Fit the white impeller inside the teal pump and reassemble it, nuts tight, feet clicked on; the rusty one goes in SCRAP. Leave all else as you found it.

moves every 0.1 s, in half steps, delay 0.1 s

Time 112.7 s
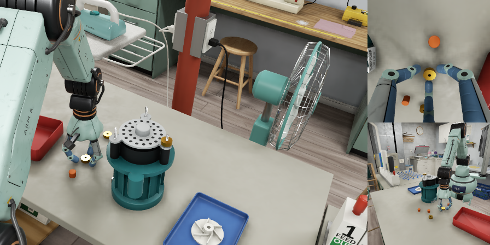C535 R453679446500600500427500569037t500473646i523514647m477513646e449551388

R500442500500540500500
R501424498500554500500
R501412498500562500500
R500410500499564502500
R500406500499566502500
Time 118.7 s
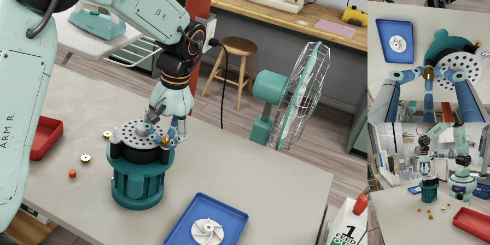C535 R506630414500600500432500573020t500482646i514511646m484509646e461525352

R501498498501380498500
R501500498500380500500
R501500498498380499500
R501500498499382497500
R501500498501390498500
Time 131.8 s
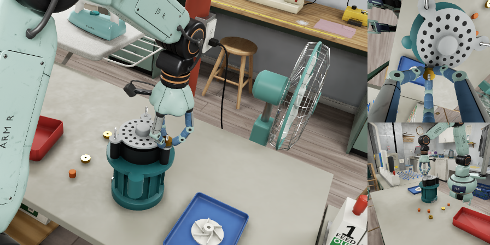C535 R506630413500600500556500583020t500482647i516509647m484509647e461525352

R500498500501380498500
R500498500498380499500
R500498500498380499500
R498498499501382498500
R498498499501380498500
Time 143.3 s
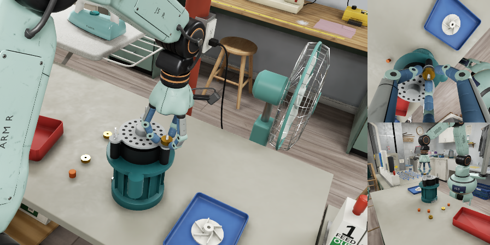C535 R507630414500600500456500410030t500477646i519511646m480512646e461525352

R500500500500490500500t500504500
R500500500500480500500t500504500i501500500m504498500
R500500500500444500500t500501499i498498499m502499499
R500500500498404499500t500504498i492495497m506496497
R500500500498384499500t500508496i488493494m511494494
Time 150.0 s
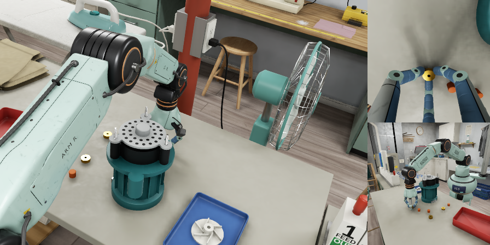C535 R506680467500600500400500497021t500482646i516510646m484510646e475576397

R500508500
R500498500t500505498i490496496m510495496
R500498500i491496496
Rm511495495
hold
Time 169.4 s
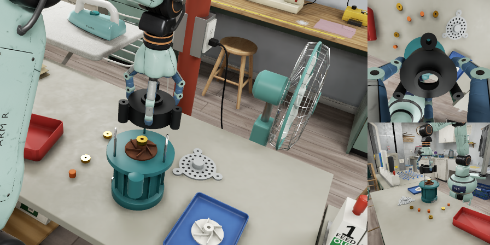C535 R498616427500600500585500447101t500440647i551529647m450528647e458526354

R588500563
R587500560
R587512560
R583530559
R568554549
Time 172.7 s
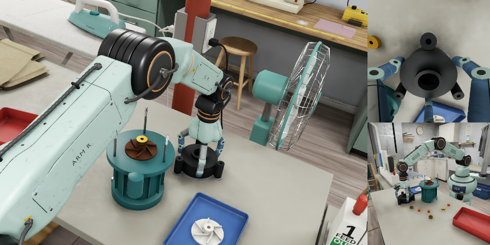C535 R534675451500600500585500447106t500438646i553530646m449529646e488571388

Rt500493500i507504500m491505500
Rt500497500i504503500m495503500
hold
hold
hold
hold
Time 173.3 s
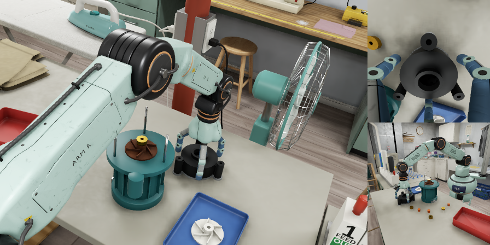C535 R534675451500600500585500447125t500430647i561535647m439535647e488571389

R500496500
R501486498
R501470498
R500448500
R500436500
R500444500
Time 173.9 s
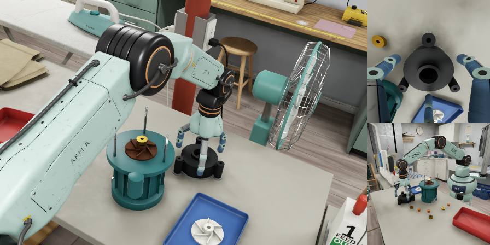C535 R534669451500600500585500447125t500430647i561535647m439535647e488568387

R500464500
R500484500
hold
hold
R500488500500496500500t500508500i494496500m506496500
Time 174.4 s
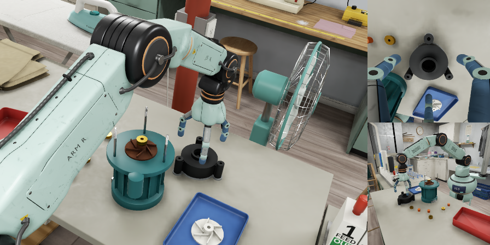C535 R534660451500600500585500447125t500430647i561535647m439535647e486564385

R500470500500492500500t500513500i489494500m510494500
R500442500500482500500i489494500m510494500
R500420500500474500500t500506500i489494500m510494500
R499402497500470500500t500503500i489494500m511494500
R496396494498466499500t500504500i489494500m511494500
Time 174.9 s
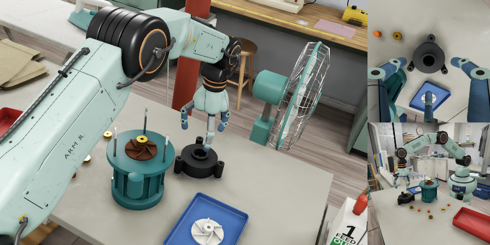C535 R534649451500600500591500458098t500442647i549528647m450529647e485560383

R485400488498464499500t500506500i490494500m511494500
R471416481500464500500t500508500i490494500m510494500
R454434469500462500500t500509500i490494500m510494500
R441450458498462499500t500511500i490494500m510494500
R427470447498464499500t500512500i490494500m511494500
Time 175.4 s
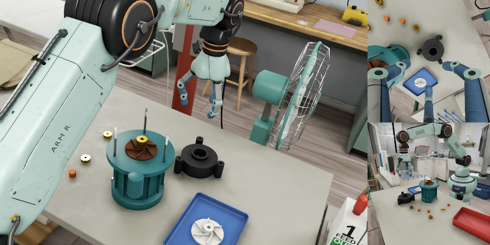C535 R527625447500600501600500491068t500452647i533519647m466520647e478547376

R417486441499464502500t500512500i494497500m509495500
R412496437499466502500t500512500i496497500m505497500
R412500437498466499500t500512500i497498500m503498500
R417500441498468499500t500503499i494496498m505497498
R423500448499472502500t500504500i498499500m501499500
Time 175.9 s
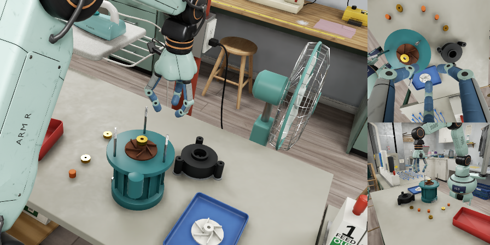C535 R505620431501600501597499524039t500471647i524513647m477513647e463529360

R446500462499480502500t500504499i496498499m505498499
R467500478497488501500t500503501i501501501m499501501
R486500491t500501500
R496500499499498502500
R500500500
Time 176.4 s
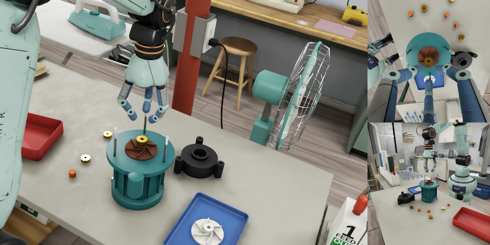C535 R492620423501600500592499540031t500475647i520512646m480512646e455524351

hold
R500500500500502500500
R500502500500508500500
R500506500500514500500
R500510500500526500500
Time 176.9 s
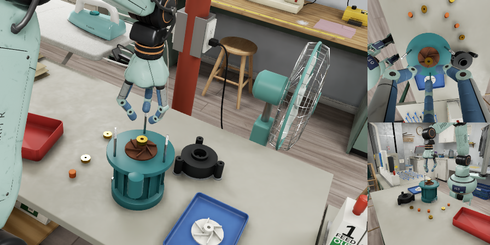C535 R492620422500600500593500538033t500475646i521512647m479512647e455524351

R500516500500540500500
R500524500500552500500
R502530501500558500500
R500542500500558500500
R500552500502558501500
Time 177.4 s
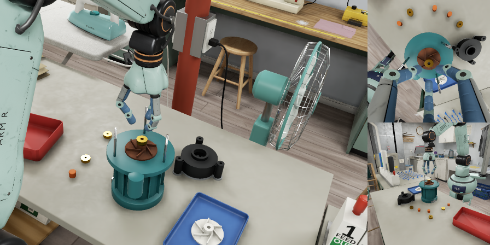C535 R492626422500600500600500500033t500475646i521512647m479512647e456525353

R499550502502554501500
R500544500500546500500
R500532500500532500500
R500520500500520500500
hold
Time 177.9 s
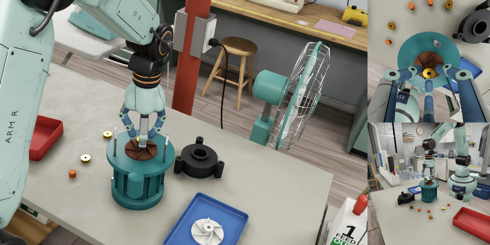C535 R492638422500600500590500456033t500475646i521512647m479512647e458527357

R500502500
hold
hold
R500500500500498500500t500504500i496497500m504497500
R500500500500496500500
R500500500500492500500t500504500i495497500m505497500
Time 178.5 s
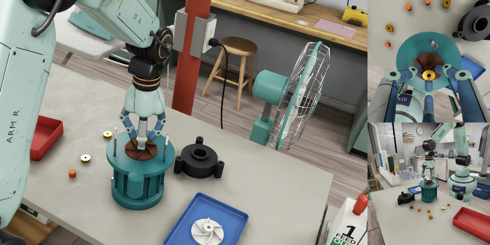C535 R492639423500600500588500453031t500476646i521512647m480512647e459528358

R500500500500480500500t500504500i495498500m505497500
R500500500500442500500t500504501i495497500m501500500
R500500500500404500500t500500501i498499499m502499499
R500500500500386500500t500503498i494495496m508497496
R500500500500382500500t500507496i490491494m513494494
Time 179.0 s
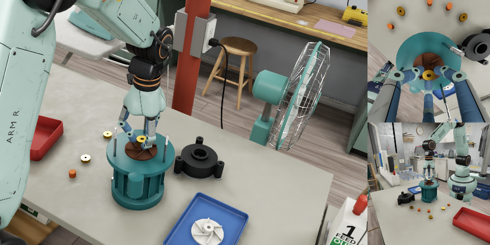C535 R492639423500600500600500505023t500480648i516511648m483509647e459528358

R500500500499380497500t500510495i487490493m514493493
R500500500501380498500i488491493
R500498500500380500500m514494494
R500498500498380499500
R500500500499380497500
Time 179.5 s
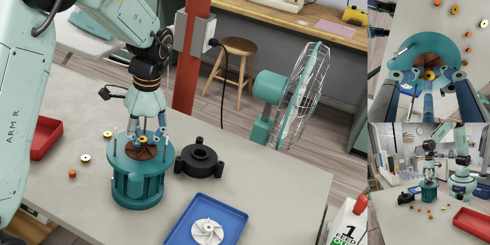C535 R492639423500600500540500592020t500481646i516509647m484508647e459528358

R500500500500382500500
R500498500500380500500
R500500500500380500500
R500500500499380497500
R500500500499380497500
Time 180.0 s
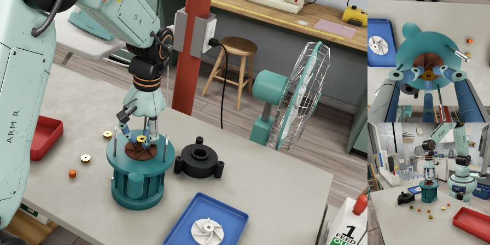C535 R492639423500600500445500583020t500481646i516509646m484508647e459528358

R500500500500380500500
R500500500500380500500
R500500500501380498500
R500500500501380498500
R500500500499382497500
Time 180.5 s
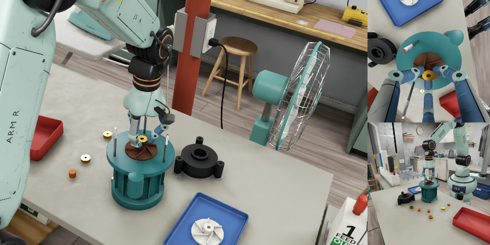C535 R492639422500600500403500476020t500481646i516509646m484508647e459528358

R500500500499388497500
R500500500500428500500
hold
R500500500500496500500t500508496i490494495m511496495
Rt500507497i492495496m509497496
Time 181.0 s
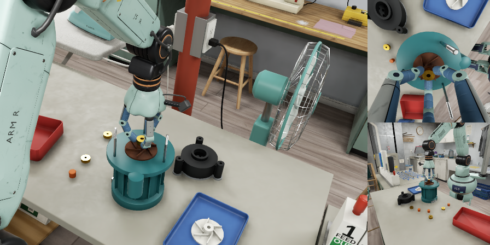C535 R492639422500600500437500422020t500481646i516509646m484508647e459528358

R500500500500502500500t500505498i494496497m507498497
R500500500500514500500t500502499i498499499m502499499
R500500500500532500500t500499500i501500500m499500500
R500500500500568500500t500497500i502501500m497501500
R500500500500600500500t500497500i502502500m497501500
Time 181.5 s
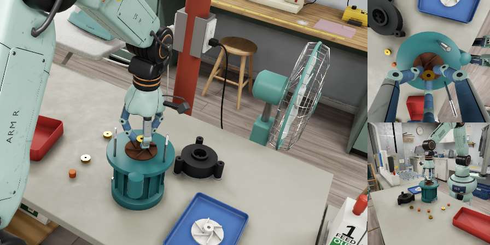C535 R492639422500600500424500435024t500480647i518509647m483510647e459528358

R500500500500614500500
R500500500500618500500
R500500500501618503500i501501500m499501500
R500500500501620503500
R500500500500620500500
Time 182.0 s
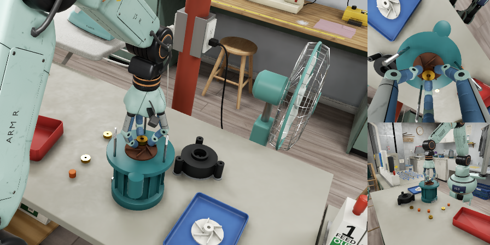C535 R492639422500600500406500535029t500477647i520511647m480511647e459528358

R499500502500618500500
R500500500500618500500
R500500500501620503500
R500500500501618503500
R500500500500618500500
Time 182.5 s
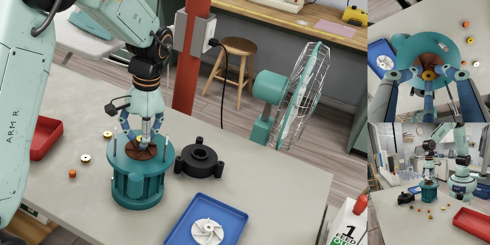C535 R492639423500600500480500598030t500477646i520511647m480511647e459528358

R500500500500618500500
R500500500502618501500
R500500500501618503500
R500500500499618502500
R500500500500620500500
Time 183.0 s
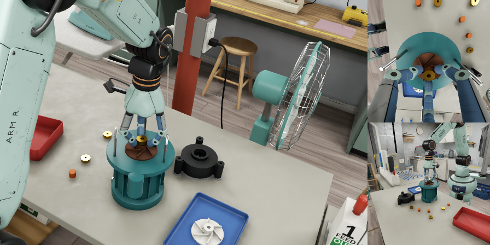C535 R492639422500600500578500563030t500477646i520511647m480511647e459527358

R500500500500620500500
R500500500502620501500
R500500500502618501500
R500500500500618500500
R500500500499620502500
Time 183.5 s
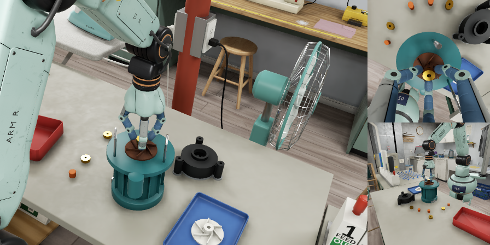C535 R492639422500600500586500448030t500477646i520511647m480511647e459528358

R500500500501618503500
R500500500502618501500
R500500500500620500500
R500500500500612500500
R500500500500568500500
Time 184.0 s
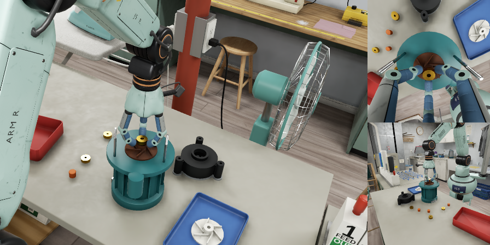C535 R492639423500600500492500400030t500477646i520511647m480511647e459528358

R500500500500524500500
hold
hold
R500500500500498500500t500505500i495498500m506497500
R500500500500496500500
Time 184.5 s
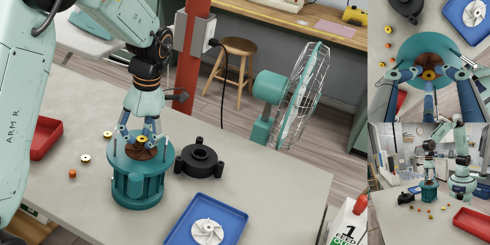C535 R492639423500600500472500404029t500477646i520511647m480511647e459528358

R500500500500490500500t500505500i495498500m506497499
R500500500500480500500t500501500i498499499m503499499
R500500500500444500500t500504498i494496497m508496496
R500500500500404500500t500508496i489493494m512494494
R500500500500384500500t500509496i488491494m513493494
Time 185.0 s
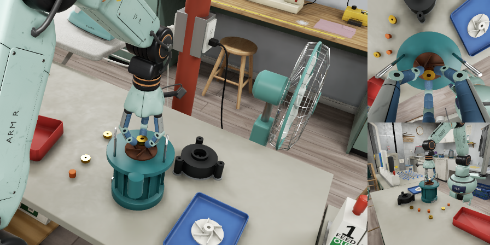C535 R492639422500600500504500400022t500481647i516511647m484509647e459528358

R500500500501380498500t500509496i488491493m513493493
R500498500501378498500
R500498500499380497500
R499500502498380499500t500509496i489490494
R499498502500380500500
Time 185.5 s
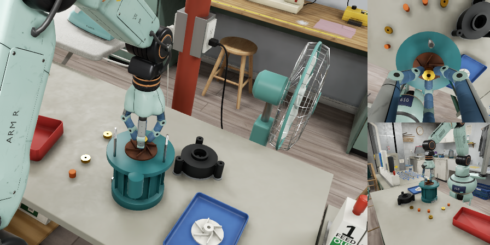C535 R492639422500600500591500459020t500482646i516510646m485509647e459527358

R500498500500380500500
R500500500500382500500
R499500502500380500500
R498498499501378498500
R498498499499380497500
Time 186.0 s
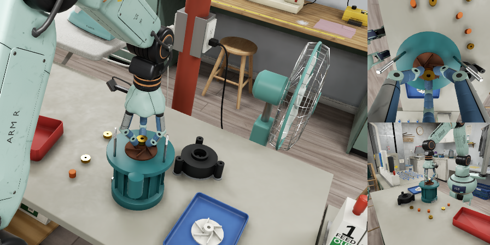C535 R492639423500600500577500564020t500482646i516510647m484509647e459528358

R498500499498380499500
R498500499498380499500
R498498499500380500500
R498498499500380500500
R500500500501382498500i490489494
